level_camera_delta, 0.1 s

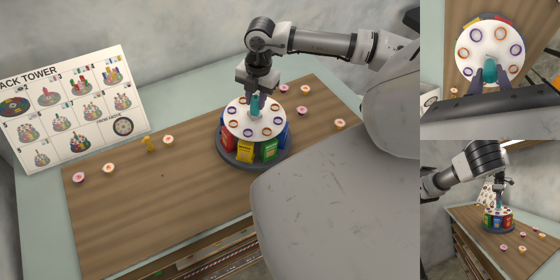R 94 675 666, 0 100 0, 84 0 -55, 29. Base. Camera 862, -4 78 62, 100 6 0

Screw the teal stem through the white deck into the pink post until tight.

R499500500500555500490 B500500500
